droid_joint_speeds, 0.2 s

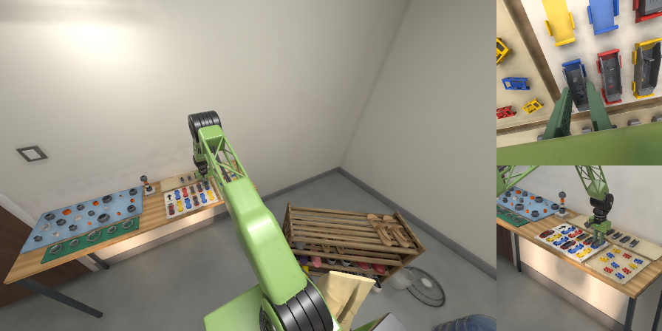R joints -2 65 81 0 34 2, 998 27 25, 0 0 -100, 0 100 0, 25. Torso joints 816. Base. Camera 17 156 930, 71 -36 -61, -45 -89 0

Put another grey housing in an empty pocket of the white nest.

[0.00, 0.03, 0.00, 0.00, -0.03, 0.00, 0.80, 0.000, 0.000, 0.000, 0.00]
